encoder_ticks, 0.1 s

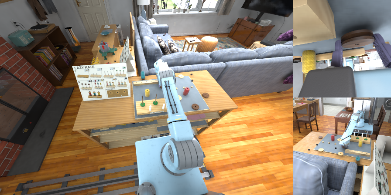R joints 3 76 -10 42 -32 116 -47, 660 -77 35, -53 2 -85, -3 -100 0, 56. Torso joints 535. Base. Head -10 52. Camera 14 171 716, 61 -11 -79, -18 -98 0
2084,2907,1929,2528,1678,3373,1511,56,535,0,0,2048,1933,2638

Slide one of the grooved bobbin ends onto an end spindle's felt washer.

2070,2857,1930,2589,1686,3359,1525,48,535,0,0,2048,1933,2638
